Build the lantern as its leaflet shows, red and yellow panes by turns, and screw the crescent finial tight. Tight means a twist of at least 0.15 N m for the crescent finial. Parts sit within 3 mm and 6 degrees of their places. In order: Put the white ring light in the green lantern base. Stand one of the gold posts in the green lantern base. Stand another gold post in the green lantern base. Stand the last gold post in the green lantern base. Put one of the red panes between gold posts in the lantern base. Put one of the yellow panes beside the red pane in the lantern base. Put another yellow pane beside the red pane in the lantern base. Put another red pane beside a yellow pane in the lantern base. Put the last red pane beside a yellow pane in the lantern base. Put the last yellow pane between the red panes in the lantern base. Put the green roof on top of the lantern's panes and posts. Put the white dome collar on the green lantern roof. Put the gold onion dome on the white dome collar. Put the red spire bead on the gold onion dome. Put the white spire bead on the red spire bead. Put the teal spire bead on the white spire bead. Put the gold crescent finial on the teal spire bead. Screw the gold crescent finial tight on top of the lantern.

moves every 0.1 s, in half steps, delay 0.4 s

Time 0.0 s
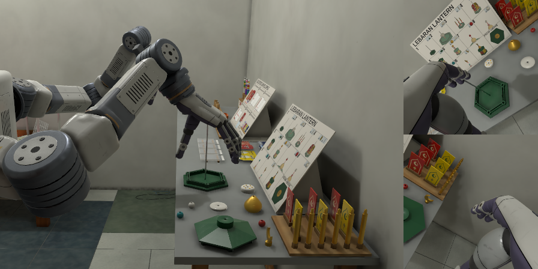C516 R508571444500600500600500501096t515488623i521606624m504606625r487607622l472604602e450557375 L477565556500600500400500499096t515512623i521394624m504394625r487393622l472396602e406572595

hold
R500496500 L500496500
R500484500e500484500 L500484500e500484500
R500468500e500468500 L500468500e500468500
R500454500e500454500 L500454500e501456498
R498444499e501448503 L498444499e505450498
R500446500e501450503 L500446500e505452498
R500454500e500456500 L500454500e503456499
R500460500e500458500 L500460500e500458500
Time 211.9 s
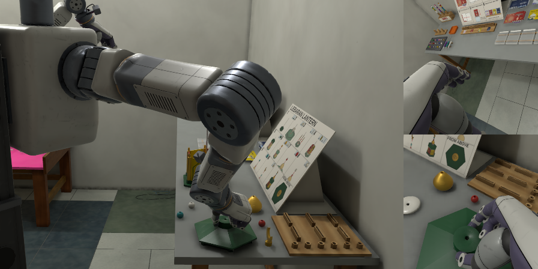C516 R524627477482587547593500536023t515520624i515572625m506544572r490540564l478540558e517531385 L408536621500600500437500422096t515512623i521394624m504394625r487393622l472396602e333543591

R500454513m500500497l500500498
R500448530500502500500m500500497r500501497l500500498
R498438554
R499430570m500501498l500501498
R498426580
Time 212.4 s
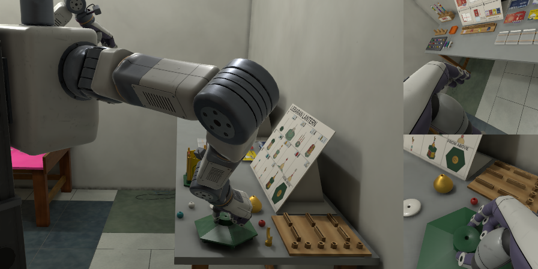C516 R524624477482587547593500536022t515520624i517571625m506544567r490540560l479540554e515530383 L409536621500600500437500422096t515512623i521394624m504394625r487393622l472396602e333543591

R498424583500502500500m500501498r499501499
R497422582
R497420582
R497422582501502498500t504529492r500501499l500501500
R494424583
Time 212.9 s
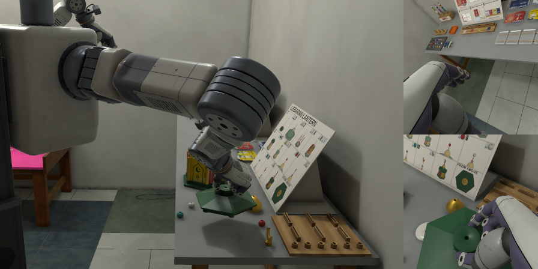C516 R524610488483587547594500535022t515520624i517571625m506544564r490541557l478541552e518530385 L408536621500600500437500422096t515512623i521394624m504394625r487393622l472396602e333543591

R490422583500502500500
R486424581e545490594
R483422582500502500500e541482601
R482424584e536478606
R481424583500502500500e525476609
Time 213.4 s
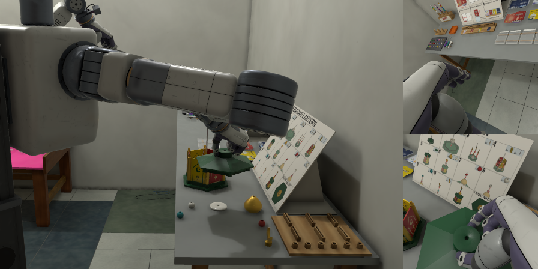C516 R523588512484587547594500533023t516520624i517571625m506545563r490542556l478542551e529534401 L408536621500600500437500422096t515512623i521394624m504394625r487393622l472396602e333543591

R482424584e517470609
R481428583502504501500e510466603
R480432589e502466610
R477450597501504498500e497470612
R478470600e488478611
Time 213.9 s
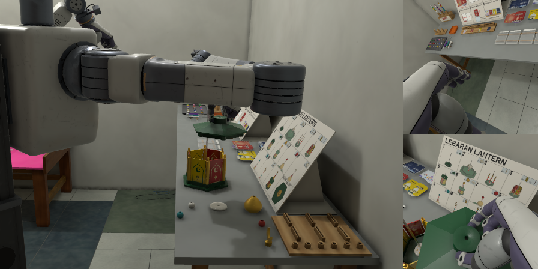C516 R519571531484587547595500532023t516520625i517571625m506545562r490543556l478542551e539530427 L408536621499600500437500422096t515512623i521394624m504394625r487393622l472396602e333543591

R479488593500504500500e484486598
R484498580t504529491 Le500496500
R490516549
R496522525
R498520508
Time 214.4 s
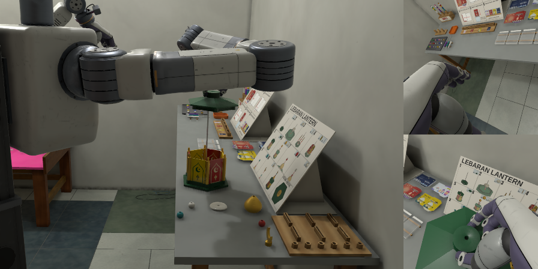C516 R513554556486587548596500529023t516520625i517571625m506545562r490543556l478542551e539522455 L408536621499600500437500422096t515512623i521394624m504394625r487393622l472396602e333544591

hold
hold
hold
hold
R501500498
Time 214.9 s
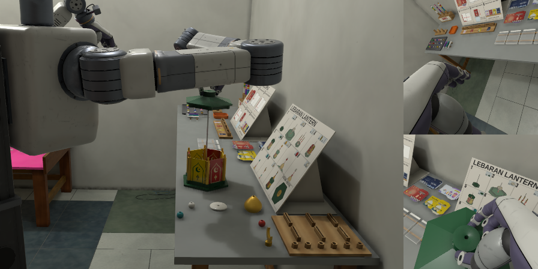C516 R511557568486587548596500528022t517521624i517572625m506545562r490543556l478542551e537522467 L408536621500600500437500422096t515512623i521394624m504394625r487393622l472396602e333543591

R501504498497498496500
R498510499
R498510499
R500512500
R500510500
R500512500
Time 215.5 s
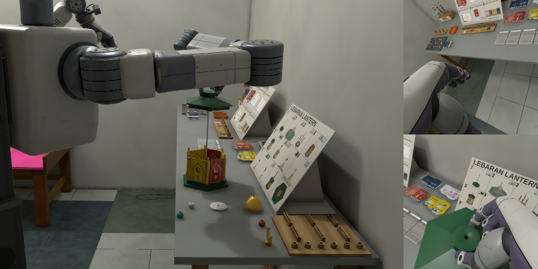C516 R511558568486587548596500528022t517521624i517572625m506545562r490543556l478542551e537523467 L408536621500600500437500422096t515512623i521394624m504394625r487393622l472396602e333543591

R500510500
R500510500
R500510500
R500510500
R500510500
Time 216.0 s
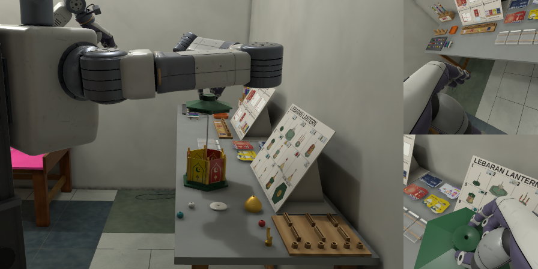C516 R511561568487587547596499529022t517521624i517572625m506545562r490543556l478542551e537524468 L408536621500600500437500422096t515512623i521394624m504394625r487393622l472396602e333543591

R500510500
R500512500
R500512500
R501510498
R501510498
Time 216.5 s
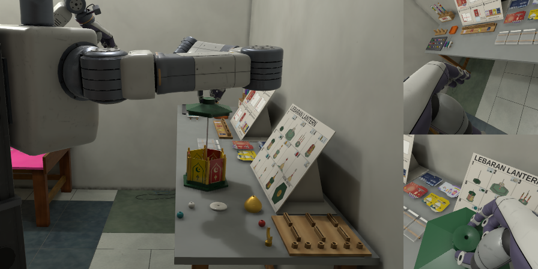C516 R511564568487587547596499528022t517521624i517572625m506545562r490543556l478542551e537526468 L408536621500600500437500422096t515512623i521394624m504394625r487393622l472396602e333543591

R498510499
R498512499
R500510500
R500512500
R500510500
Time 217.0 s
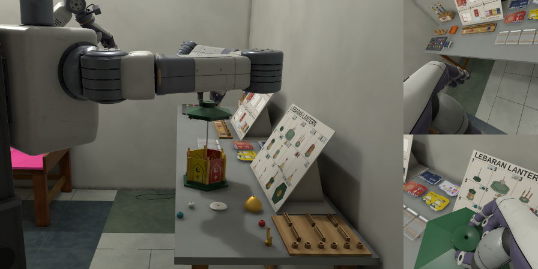C516 R511567568487587547596499528022t517521624i517572625m506545562r490543556l478542551e537527468 L408536621500600500437500422096t515512623i521394624m504394625r487393622l472396602e333543591

R500508500
hold
hold
hold
R498518499
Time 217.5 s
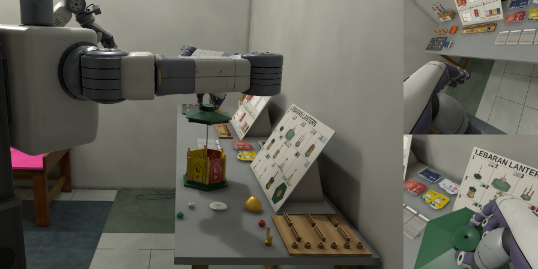C516 R511569568487587547596499528022t517521624i517572625m506545562r490543556l478542551e537529468 L408536621500600500437500422096t515512623i521394624m504394625r487393622l472396602e333543591

R498538499
R498564499497500501500e498528504
R500578500e498532504
R498588499e495540504
R498586499e496542503
R498568499e496532503
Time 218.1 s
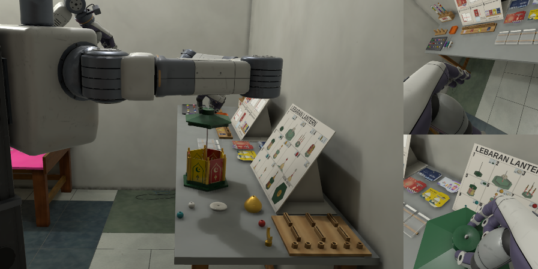C516 R511574568487587547596499528022t518521624i517572625m506545562r490543556l478542551e537531468 L408536621500600500437500422096t515512623i521394624m504394625r487393622l472396602e333543591

R498550499
R498524499
R498508499
hold
Rt501527492
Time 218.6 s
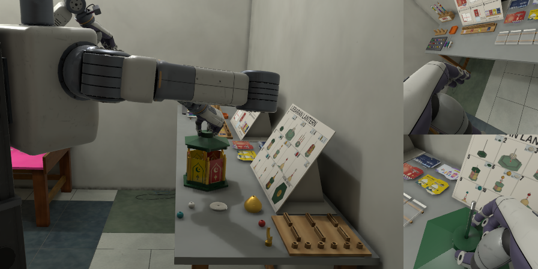C516 R511594568487588546596499528022t518521624i517572625m506545562r490543556l478542551e536540469 L408536621500600500437500422096t515512623i521394624m504394625r487393622l472396602e333544591

hold
R498500499500498500500
R498504499
R498508499
R498510499
R498510499
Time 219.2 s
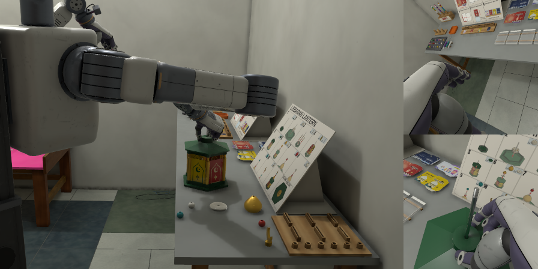C516 R511597568487588546596499528022t517521624i517572625m506545562r490543556l478542551e536542469 L409536621500600500437500422096t515512623i521394624m504394625r487393622l472396602e333543591

R498508499
R498508499500498500500
R498508499
R498508499
hold
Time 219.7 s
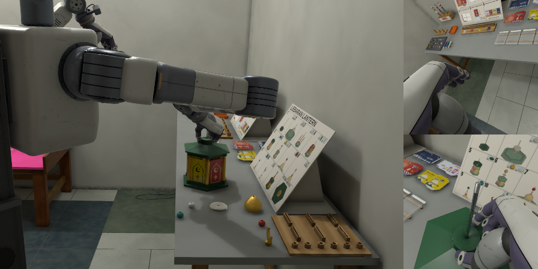C516 R511599568487588546596499529022t517521624i517572625m506545562r490543556l478542551e536543469 L409536621500600500437500422096t515512623i521394624m504394625r487393622l472396602e333543591

hold
Rt501521495i501478494
Rt500507499i500492499
Rt500499500i500501500
R499502497498500499500t500497500i501503500
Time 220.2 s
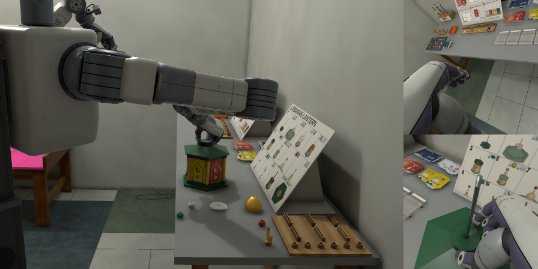C516 R511601568486588546595499530022t517521624i517572625m506545562r490543556l478542551e535544469 L408536621500600500437500422096t515512623i521394624m504394625r487393622l472396602e333543591

Rt500495500i501504500
Rt499491500i500508500m500499505r500500503l501498503
Rt499493500i499508500m500499506r500499504l500499503
Rt499496500i499504500m500500506r500498507l500499504
Rt499500500i499500500m500500506r500499504l500499502
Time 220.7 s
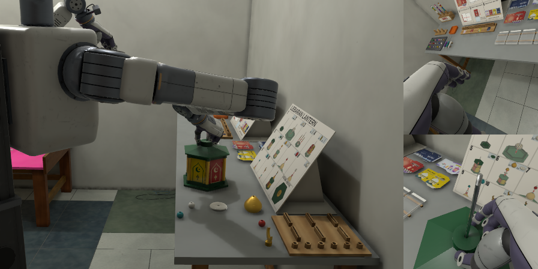C516 R510601568487588545595499530026t517519624i517576626m506545562r490543556l478542551e535544469 L408536621500600500437500422096t515512623i521394624m504394625r487393622l472396602e333543591

Rm500500505r500501503l501498504
Rm500499504r500500502
Rr500500502l501499503
Rm500500501
Rr500500501l500500502
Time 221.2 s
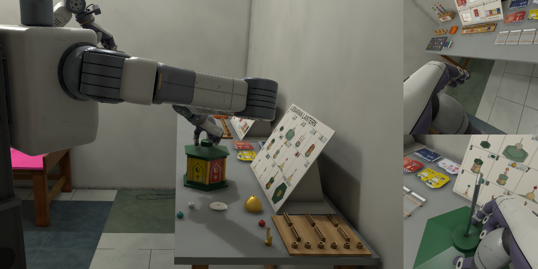C516 R510601568487588545595499530036t516512624i516582626m506544571r490541562l478540555e535544469 L408536621500600500437500422096t515512623i521394624m504394625r487393622l472396602e333543591

Rr500499501
hold
R502494492r500499501
R508482477
R513472464
R513470459e514480457
R510478469e511480467
R504490484
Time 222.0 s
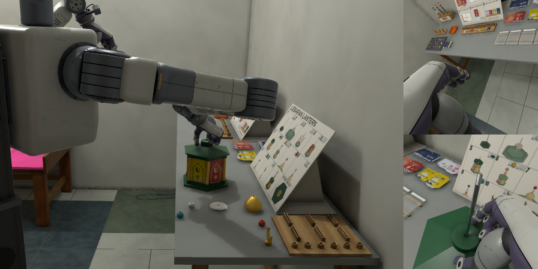C516 R511601568487588545595499530035t515512624i515582626m506544574r490540566l478539560e536544468 L408536621500600500437500422096t515512623i521394624m504394625r487393622l472396602e333543591

hold
hold
hold
hold
Rt499497500i499503500
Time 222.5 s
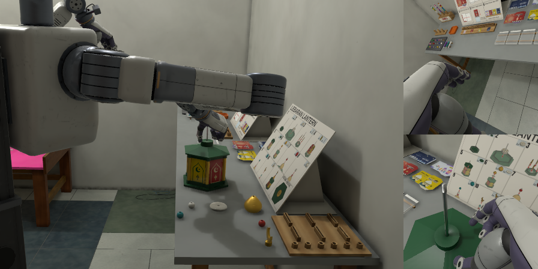C516 R513595560487588545595499530035t515512624i515582626m506544574r490540566l478539560e538540460 L408536620500600500437500422096t515512623i521394624m504394625r487393622l472396602e333543591

Rt499490501i499511501
Rt500482500i500517500
Rt500480498i500517498
Rt501485498i501513497
Rt500492498
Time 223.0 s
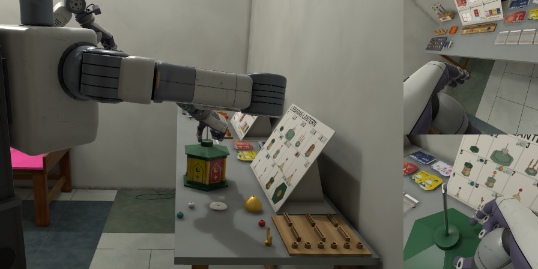C516 R513595560487588545595499530037t515511625i515584626m506544574r490540566l478539560e538540460 L408536621500600500437500422096t515512623i521394624m504394625r487393622l472396602e333543591

hold
hold
R503508490500496500500t500505502i500495502
R505516478498494499500t500509502i500489502
R507520470498492499500
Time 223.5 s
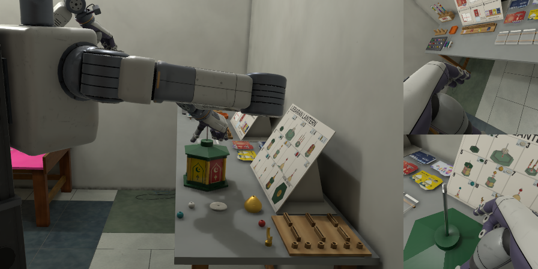C516 R513595560487588545595499530071t515488623i515605624m506544574r490540566l478539560e538540460 L408536621500600500437500422096t515512623i521394624m504394625r487393622l472396602e333543591

R505520469498492499500t500511500
R505522469496492500500t500509500i499496500
R504522471496494500500i499493497
R504520471498494499500t500502497i500490491
R507520470498494499500t500506492
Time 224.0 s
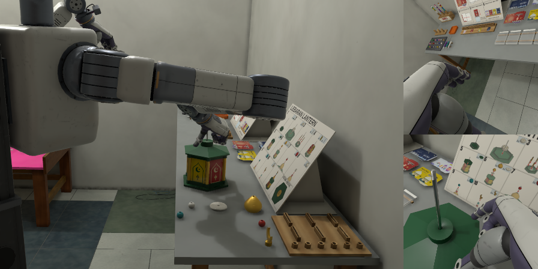C516 R514598556485589544594499534059t515495625i515595626m506544574r490540566l478539560e539541456 L408536621500600500437500422096t515512623i521394624m504394625r487393622l472396602e333543591

R507524465496492498500t500505493i500496493
R508530459496490498500t500503494i500498495e501498460
R510544444496490500500t500502495i500500499
R514554432496488500500t500504499i500497500r500500499l501500499
R515564422496488500500t500502496i500500499r500501500
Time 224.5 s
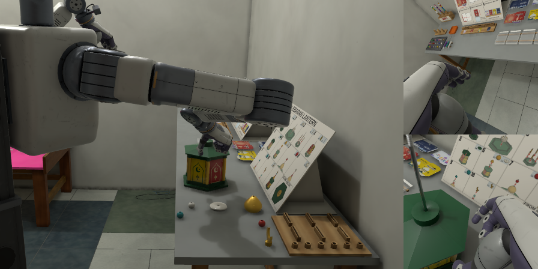C516 R515603548484590541592499539041t515508621i515584617m506544574r490540566l478539560e540542448 L408536621500600500437500422096t515512623i521394624m504394625r487393622l472396602e333543591

R516568420496490498500t500502500i500497499
R513568425498492499500t500504500i500495499m500500498r500500498l500501498
R510566435t500499498i500501499m500500501r500500501l500500501e488508450
R508558455497498501500m500500501r500500501l500500501
R504546475
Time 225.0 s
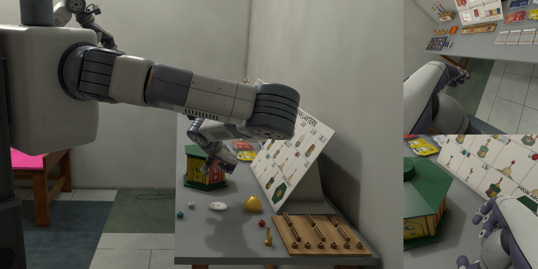C516 R518615534481591536588500547035t515512615i515581615m506544574r490540565l479539559e539544433 L408536621500600500437500422096t515512623i521394624m504394625r487393622l472396602e333543591

R502528492
hold
hold
hold
R499514502501500498500
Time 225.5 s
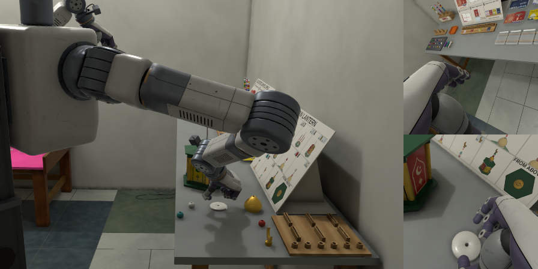C516 R520630519480592533586500551036t515512612i515582613m506544574r490541566l479539560e536547423 L408536621500600500437500422096t515512623i521394624m504394625r487393622l472396602e333543591

R500526504
R501532503
R502530501t500502497i500498497
R500524500t500503500i500497500m500500499r500500499l500500499
R500518500t501503496i501497495m499500500r500499500l500500499
R499514502t500502500i500498499m500500499
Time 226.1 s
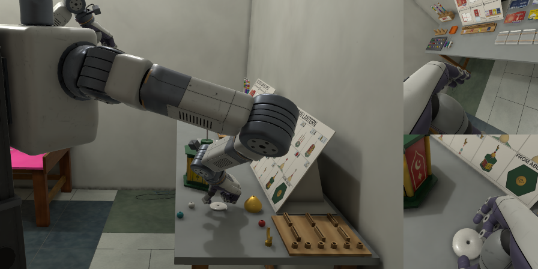C516 R520634520480592534586500551036t515512612i515582613m506544574r490541566l479539560e536549424 L408536621500600500437500422096t515512623i521394624m504394625r487393622l472396602e333543591

R502516501t500506500i501495499m500500498r500500498l500500499
R502512501t499504502i500497501m501500497r500500497l500500497
Rt500505499i501496498m500500497r500500497
Rm500500497r500500497l501501498
Rr500501498
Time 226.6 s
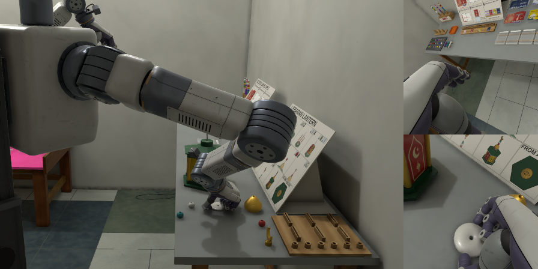C516 R520639520480592534586500551032t516514608i516579609m506544574r490540566l479539559e536552426 L408536620500600500437500422096t515512623i521394624m504394625r487393622l472396602e333543591

hold
hold
R502502501
R502494501
R502486501
